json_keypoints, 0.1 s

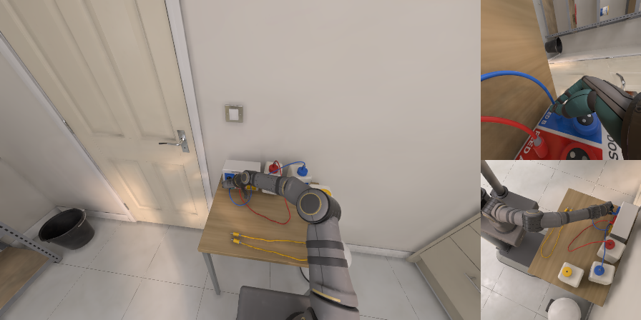R 596 303 46, 53 4 -84, -8 100 0, 0, tips 17 34 105, 14 48 107, 5 38 53. Base. Camera 21 171 699, 78 10 -62, 13 -99 0
{"arm": {"points": [531.9, 298.2, 147.6, 596.7, 293.1, 46.3, 595.2, 313.1, 46.3], "thumb": [16.6, 33.5, 105.1], "index": [14.3, 48.0, 106.8], "middle": [5.4, 37.9, 52.7]}, "base": [0.0, 0.0, 0.000]}

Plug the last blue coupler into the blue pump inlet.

{"arm": {"points": [543.3, 291.7, 144.4, 609.5, 285.7, 44.0, 608.2, 305.8, 43.9], "thumb": [15.6, 59.6, 92.4], "index": [18.5, 19.2, 92.4], "middle": [5.4, 37.9, 52.6]}, "base": [0.2, -0.2, 0.000]}
